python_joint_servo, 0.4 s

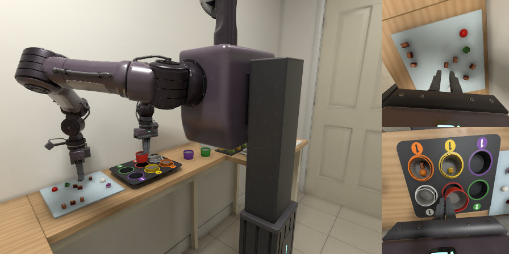R joints 95 11 -108 78 -70 10 161, 517 -2 92, 0 6 -100, 3 100 6, 3. L joints 102 44 -125 84 -64 12 19, 538 302 68, 0 0 -100, 93 -36 0, 20. Torso joints 790. Base. Camera -316 565 442, 66 -71 -23, -74 -68 -2
right.servo_j([1.661, 0.185, -1.888, 1.366, -1.229, 0.167, 2.802])
right.gripper.move(0.003)
left.servo_j([1.788, 0.759, -2.181, 1.460, -1.124, 0.202, 0.333])
left.gripper.move(0.020)
torso.move(0.790)
base.move(0.000, 0.000, 0.000)

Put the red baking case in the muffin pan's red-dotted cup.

right.servo_j([1.638, 0.166, -1.894, 1.345, -1.213, 0.153, 2.801])
right.gripper.move(0.000)
left.servo_j([1.768, 0.752, -2.193, 1.432, -1.102, 0.208, 0.278])
base.move(0.000, 0.000, -0.001)
